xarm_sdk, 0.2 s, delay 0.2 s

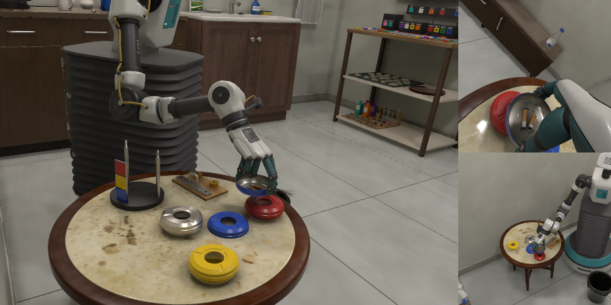R 553 -393 594, 2 -1 -100, 89 -45 2, 92, tips 15 -7 125, 24 101 125, 6 100 126, -10 42 56, -22 42 51. Base. Camera 753 -1260 1030, -28 88 -38, 94 32 6
arm.set_servo_cartesian([552.8, -393.0, 593.6, 178.9, 0.2, 63.1])
arm.set_gripper_position(814)
arm.move_thumb(14.6, -6.5, 124.7)
arm.move_index(24.1, 100.7, 125.5)
arm.move_middle(6.4, 100.1, 125.6)
arm.move_ring(-10.1, 42.5, 55.9)
arm.move_little(-21.8, 41.7, 50.9)
base.move(0.0, 0.0, 0.0)

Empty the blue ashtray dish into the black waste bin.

arm.set_servo_cartesian([530.8, -343.1, 593.3, 179.1, -0.1, 74.5])
arm.set_gripper_position(686)
arm.move_thumb(15.3, 14.9, 127.8)
arm.move_index(23.0, 87.6, 127.9)
arm.move_middle(6.4, 89.9, 126.0)
arm.move_ring(-10.3, 42.6, 55.8)
arm.move_little(-21.5, 41.7, 50.8)
